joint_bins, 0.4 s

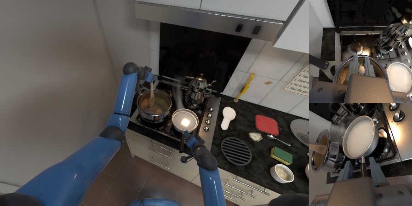R joints -1 -25 125 6 -45 37, 463 -197 200, 82 8 -57, -32 -76 -56, 42. L joints -11 42 75 22 -73 -27, 769 5 367, 57 -48 -67, -64 -77 0, 14. Torso joints 839. Base. Head 0 50. Camera 108 0 911, 64 0 -77, 0 -100 0

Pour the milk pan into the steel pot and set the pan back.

128 128 128 129 128 127 115 138 116 151 134 115 124 1 128 128 128 128 128 128
